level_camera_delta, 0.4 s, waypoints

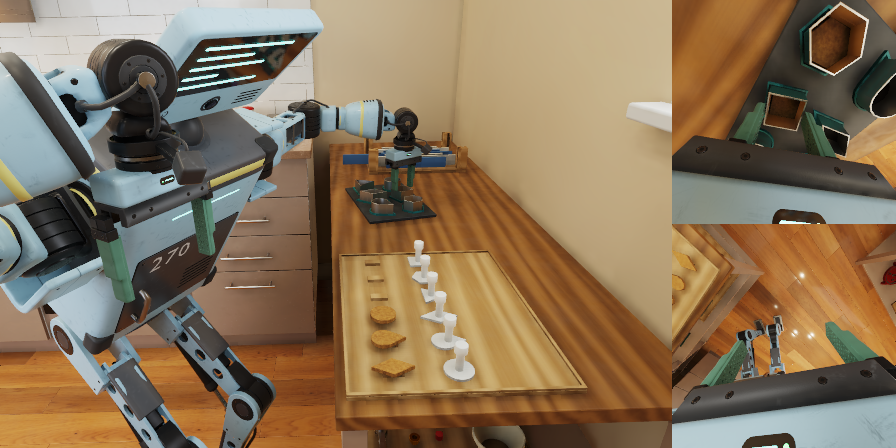R -199 253 470, 0 100 0, -50 0 -87, 110. L 204 490 1422, 0 100 1, -85 0 -53, 52. Base. Camera 549, -1 40 92, 100 2 0

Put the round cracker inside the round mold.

R500500500 L497464483 B500500500
